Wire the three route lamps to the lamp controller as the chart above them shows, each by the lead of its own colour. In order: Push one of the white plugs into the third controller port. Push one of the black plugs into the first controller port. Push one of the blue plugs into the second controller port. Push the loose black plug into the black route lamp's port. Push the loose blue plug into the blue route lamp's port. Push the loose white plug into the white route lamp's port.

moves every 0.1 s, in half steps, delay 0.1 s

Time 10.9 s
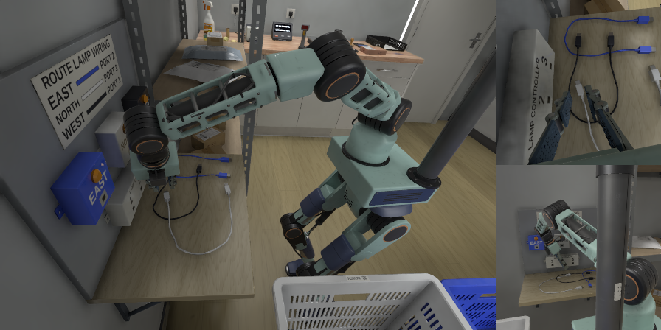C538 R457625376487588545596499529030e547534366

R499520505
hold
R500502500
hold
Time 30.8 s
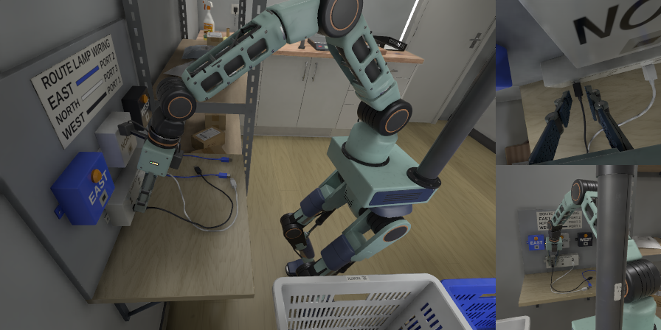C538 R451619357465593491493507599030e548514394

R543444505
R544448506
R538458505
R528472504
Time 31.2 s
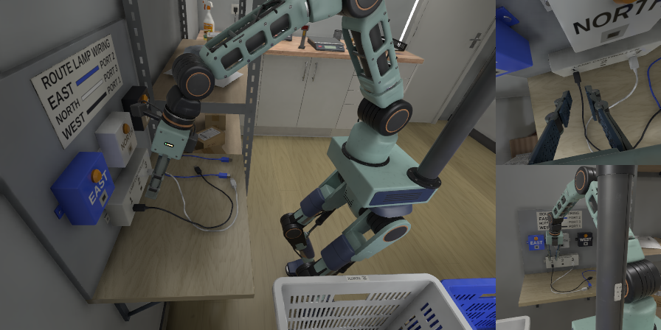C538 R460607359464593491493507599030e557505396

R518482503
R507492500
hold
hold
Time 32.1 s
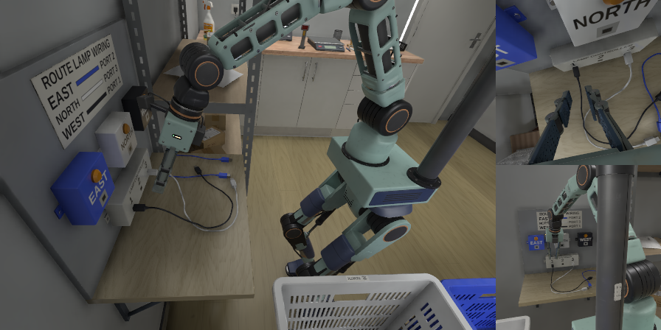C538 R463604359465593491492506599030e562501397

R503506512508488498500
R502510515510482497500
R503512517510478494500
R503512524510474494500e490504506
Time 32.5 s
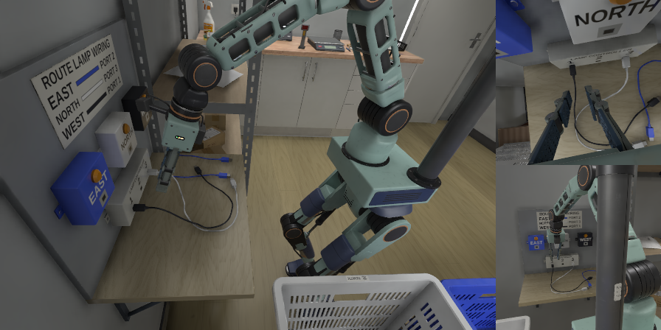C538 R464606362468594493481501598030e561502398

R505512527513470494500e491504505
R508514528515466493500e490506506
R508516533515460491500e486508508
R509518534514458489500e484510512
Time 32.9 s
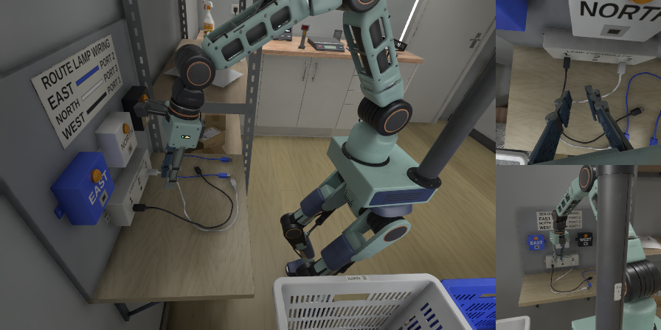C538 R465609368474596495457493590030e559503400

R510518536514456489500e484510512
R512518539513452487500e485510514
R515518540512448486500e483510515
R516518542512444486500e483510518
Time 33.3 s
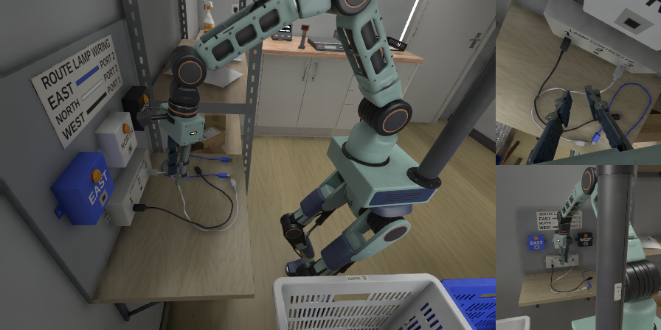C538 R468613376485599497428491569030e555505403

R516516542510442485500e483512518
R518516541507442484500e484512519
R520516541504440484500e484512519
R519512540502440485500e485512521
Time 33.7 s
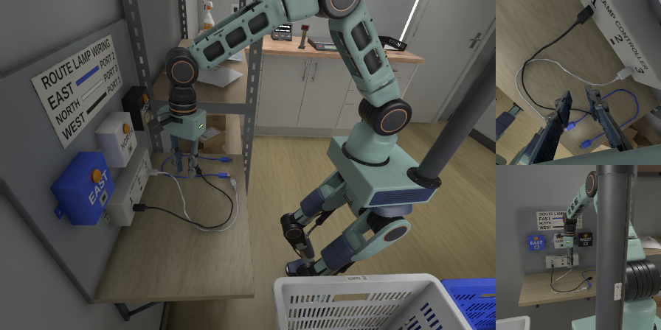C538 R472616385497600499405498530030e551507407

R521512539500440484500e485514521
R522512540497438483500e485514521
R523510538492438484500e485514521
R522508536491442485500e486514523
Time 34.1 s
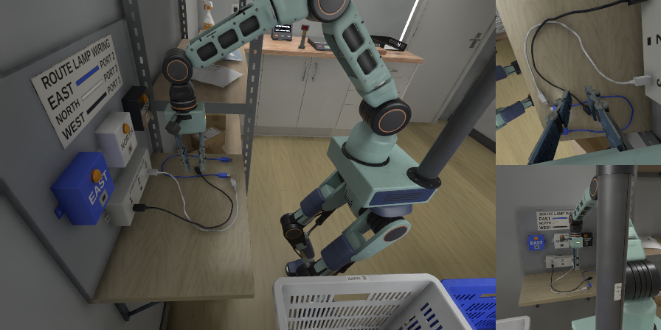C538 R476619394510600499402510484030e548510411

R523508535489442486500e487512522
R522506533487444487500e487512522
R520504530486448488500e487512522
R519504528484450489500e489512521
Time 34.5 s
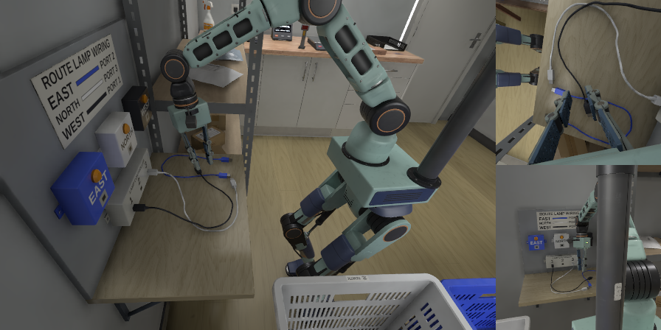C538 R481620401522598496419516444030e545513416

R520502525484452489500e491512520
R519502524485456490500e492512519
R517500520484462493500e493510516
R516500518484466493500e493508516
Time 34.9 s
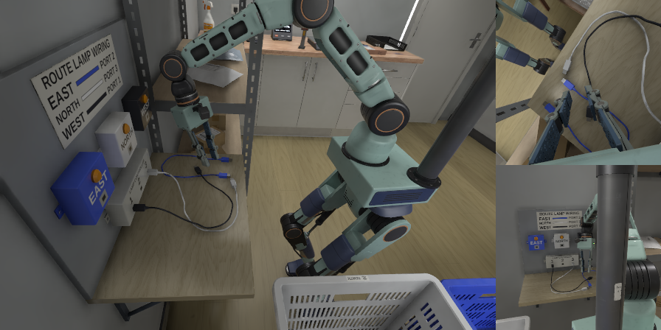C538 R486620407531595493445512418030e543515421

R515500517486470492500e494508513
R511500514487474494500e494508513
R509500511489480497500e496506509
R506498510492484498500
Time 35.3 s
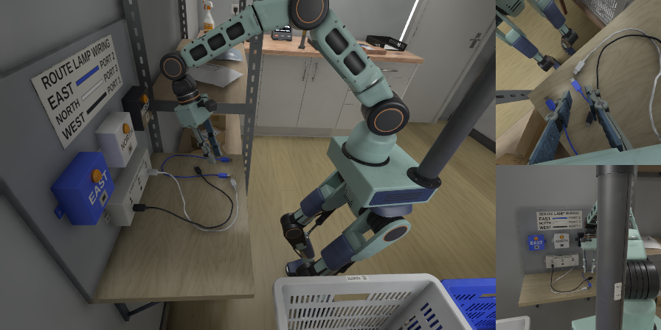C538 R488620410537592489464504407030e542517424

R505498509493488497500
R503500505496492498500
hold
hold
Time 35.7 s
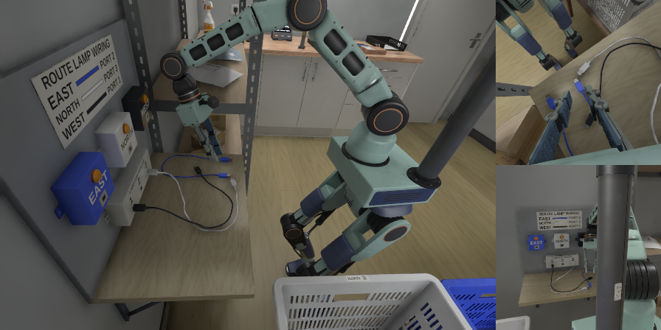C538 R489620412539591489472500404030e542518425

R502502499
R502508499
R503514498500498500500
R507524496500496500500
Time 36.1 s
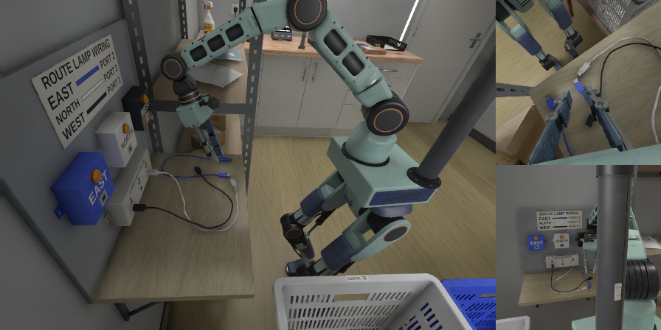C538 R490621412539591489472500404030e542518425

R509530495499496498500
R507526496
R503520498500498500500
hold
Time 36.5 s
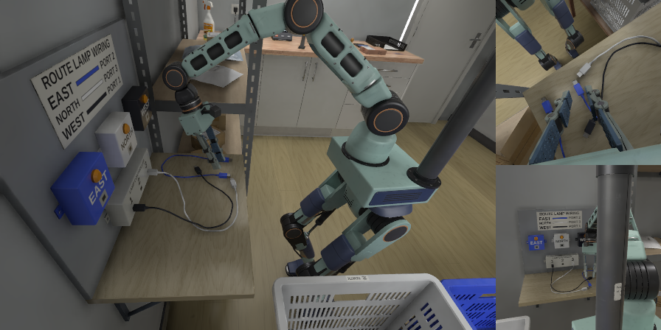C538 R491627411540591489474500403030e540520425

R502502499
hold
hold
R501504502
R501510502
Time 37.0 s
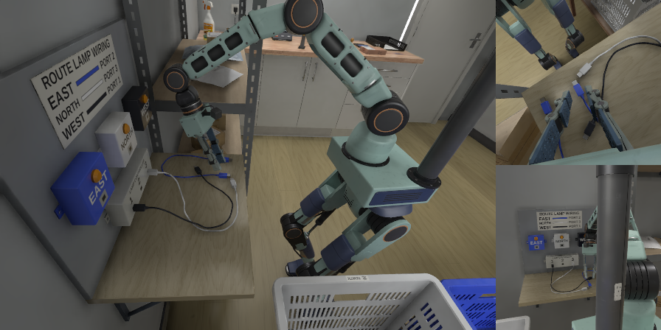C538 R492628410540591490475500403030e540520425

R504520500
R506528499
R508532498
R506532499
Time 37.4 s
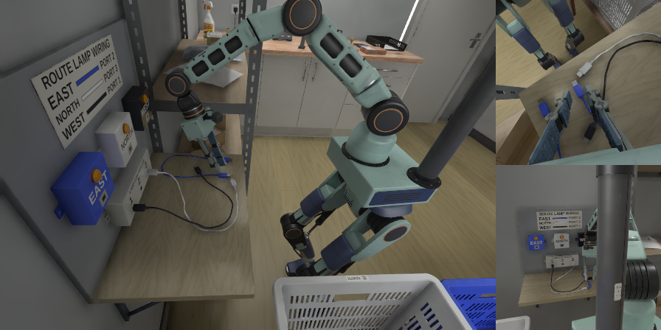C538 R493632410540591490475500403030e539521426

R504526500
R503518501
R502510499
R502506499
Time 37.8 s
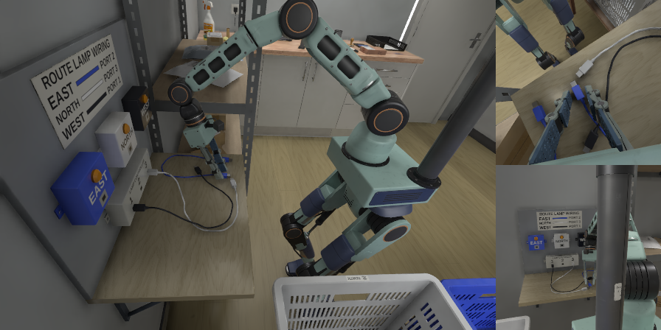C538 R494637410540591490475500403030e538523426

hold
hold
R500500500500502500470
hold
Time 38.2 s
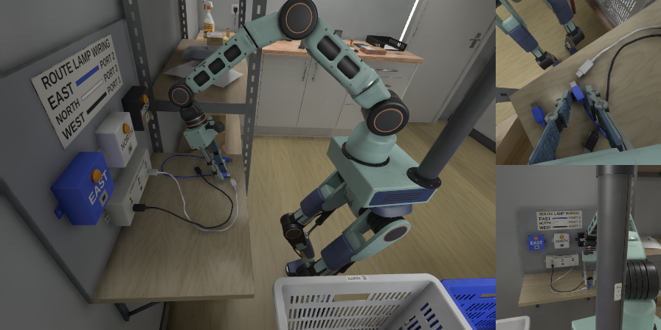C538 R494638410540591490475500403030e538523426

R500500500500500500500
hold
hold
hold
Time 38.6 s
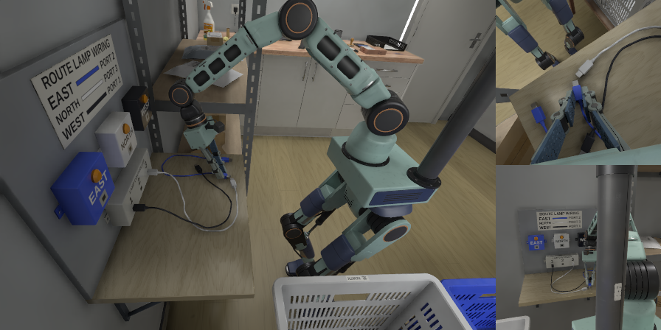C538 R494638410540591489474500403015e538523426

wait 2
R498496501
R497490499
R496480498500504500500
R497474495500510500500
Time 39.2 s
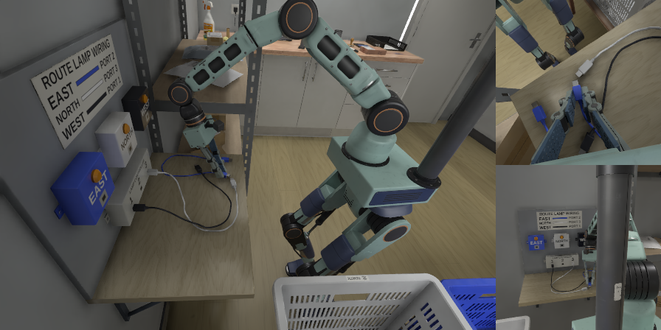C538 R494636410540591489474500403015e538523426

R498470489500520500500
R500466484500530500500
R503468477499540498500
R502472473499546498500
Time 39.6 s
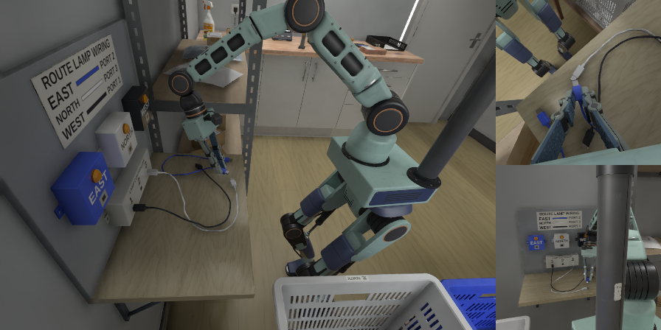C538 R493630407538591483457501410015e541519426

R504476472500550500500e528466492
R505474469500550500500
R505474469500548500500
R503474470500550500500
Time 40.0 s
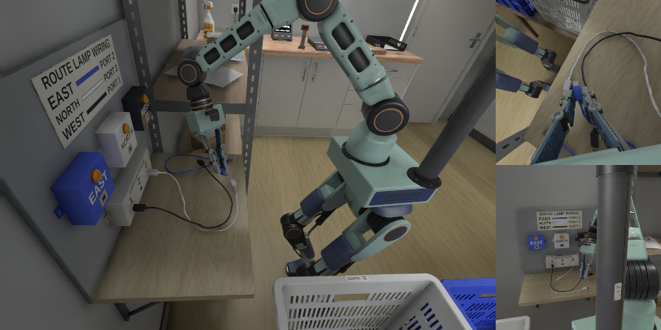C538 R494624401529591470427501432015e547512425

R503474470500550500500
R503476470500548500500
R497482472499550498500
R489486474500550500500
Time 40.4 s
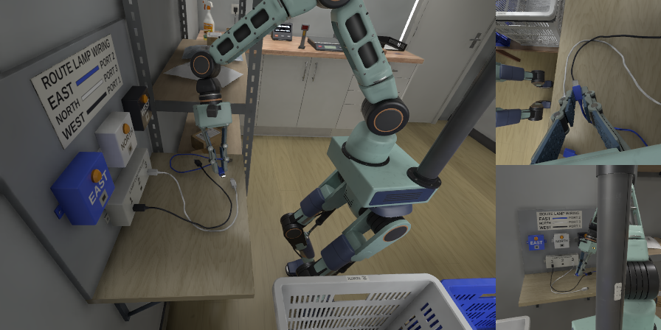C538 R494619394516591462406501465015e555505423

R479492477500548500500
R474498476500548500500
R469502476500548500500
R468502477500548500500
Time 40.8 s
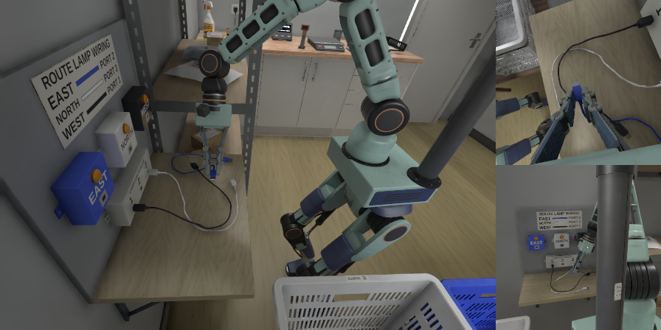C538 R490618389501591459400502501015e560501421

R468502477498550501500
R468502477501550502500
R468502477501550502500
R468502477500550500500
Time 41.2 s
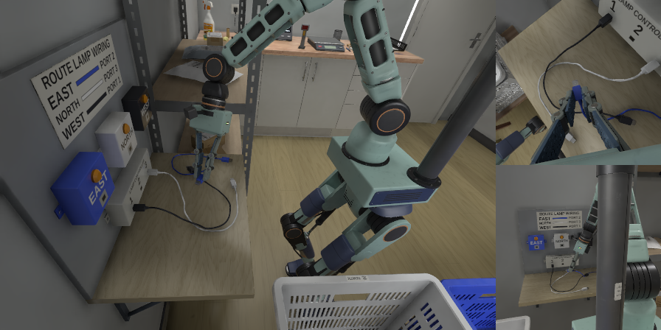C538 R482618384486592463408502539015e562499416

R469500479500550500500
R468500477500550500500
R468502477500550500500
R468504477500550500500
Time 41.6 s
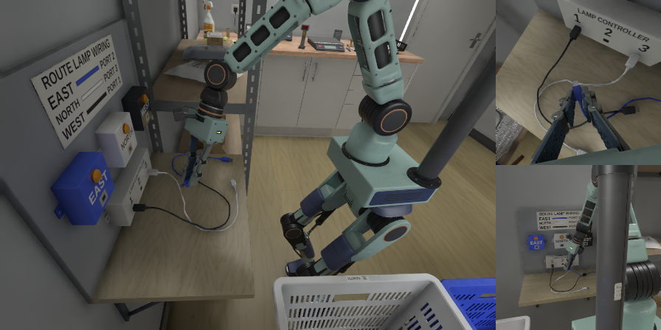C538 R475619379473592471429502571015e563499409

R469504479500550500500e504508437
R468504482501550502500
R466504486501548502500
R466508490500548500500
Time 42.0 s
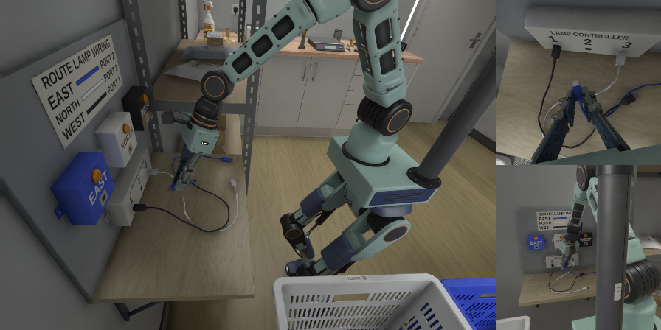C538 R468620375464592484460501592015e563501396

R464510494500542500500
R463512497500536500500
R467510499500526500500
R473508498501516502500
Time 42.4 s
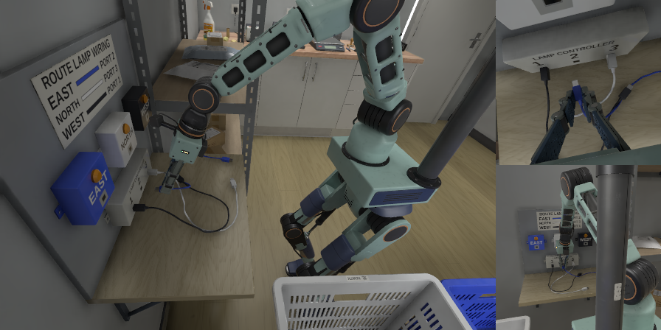C538 R460622374461592495489500599015e561507383

R481506500501508502500
R488504500500502500500
hold
hold
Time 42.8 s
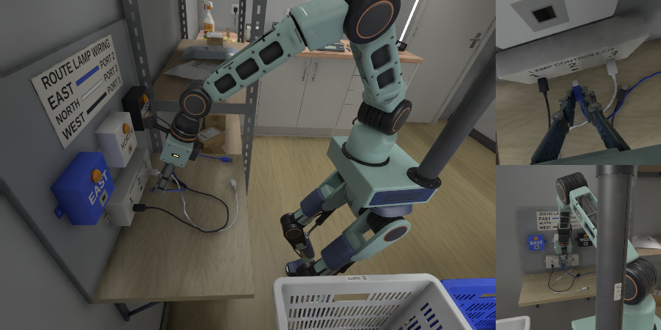C538 R456623374461592498494500600015e558511379

hold
R496500500
R490498503
R484498505
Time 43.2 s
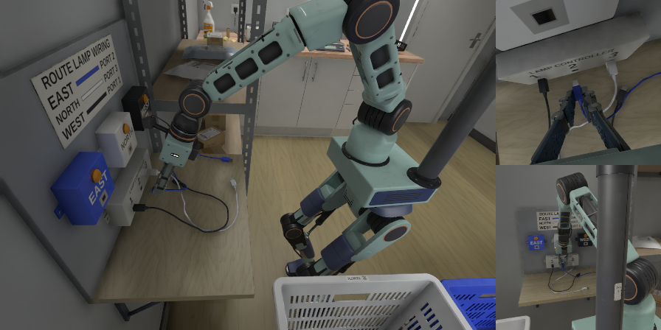C538 R456623374461592498494500600015e558511379

R483498506
R483502503
R484502500
R484500500
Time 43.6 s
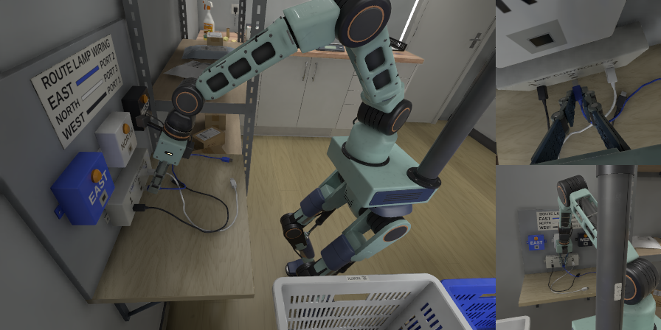C538 R452623375461592498494500600015e556513380

R486500499499500503500
R485500498
R480500498
R475500497499500503500
